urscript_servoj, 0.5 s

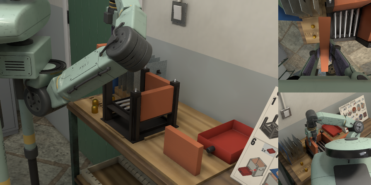R joints 34 121 -46 113 -40 107 73, 438 198 284, -5 6 -100, 48 -87 -8, 22. Torso joints 604. Base. Camera 491 -961 600, 3 92 -39, 100 -2 4
servoj([0.5858, 2.1038, -0.8055, 1.9657, -0.6927, 1.8623, 1.2706])
rq_move(209)
set_torso([0.604])
set_base([0.000, 0.000, 0.0000])

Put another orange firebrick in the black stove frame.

servoj([0.4528, 2.0085, -1.0098, 2.1045, -0.8941, 1.7665, 1.2971])
rq_move(255)
set_base([0.000, 0.000, -0.0001])
